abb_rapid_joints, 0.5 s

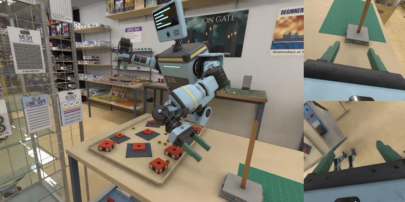R joints 132 60 -77 119 -79 104 -119, 438 -278 315, 17 0 -98, 0 -100 0, 110. L joints 111 43 -117 64 51 -103 -48, 538 584 77, -23 87 -44, 97 26 0, 74. Torso joints 404. Base. Camera 976 865 386, -58 -78 -25, -81 59 3
T_ROB_R: MoveAbsJ [132.1,59.7,-77.1,119.1,-78.9,103.6,-118.6], vmax, fine, tool0;
T_ROB_R: g_MoveTo 110.0;
T_ROB_L: MoveAbsJ [111.2,43.4,-117.1,64.0,50.6,-102.5,-47.9], vmax, fine, tool0;
T_ROB_L: g_MoveTo 73.9;
Set_torso [403.6];
Set_base [0.0,0.0,0.0];

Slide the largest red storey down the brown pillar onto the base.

T_ROB_R: MoveAbsJ [132.3,59.6,-77.0,119.0,-78.8,103.7,-118.6], vmax, fine, tool0;
T_ROB_L: MoveAbsJ [113.3,40.9,-110.8,77.0,58.6,-107.3,-40.6], vmax, fine, tool0;
Set_torso [402.4];
Set_base [0.0,-0.1,0.0];
